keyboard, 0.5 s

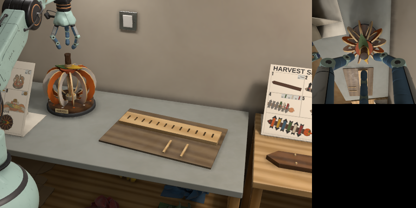R -370 529 1583, 0 100 1, 81 0 59, 52, tips 0 -34 147, 29 17 147, -29 17 146. Base. Camera 831, 1 45 89, 100 -3 0

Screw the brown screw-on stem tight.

> d8 f8 s32 i3 e18 j8 x15 thumb 0 9 0 index -8 -5 0 middle 6 -3 0
